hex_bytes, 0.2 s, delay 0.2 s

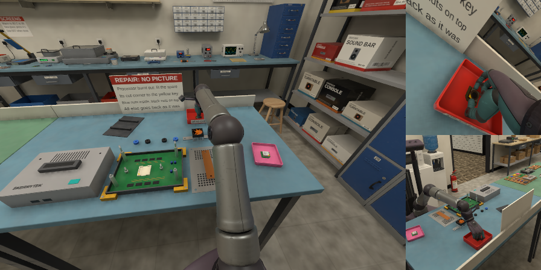R -27 476 801, 0 100 0, -9 0 100, 15, tips 18 26 107, 17 67 108, 6 45 63, -10 42 56, -22 42 51. Base. Head -24 37. Camera 1341, 0 61 80, 100 0 0

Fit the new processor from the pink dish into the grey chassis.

8027FF6F8800800800CEA8008008008068118018007F08558077F982C7FF7F381B800800800800800
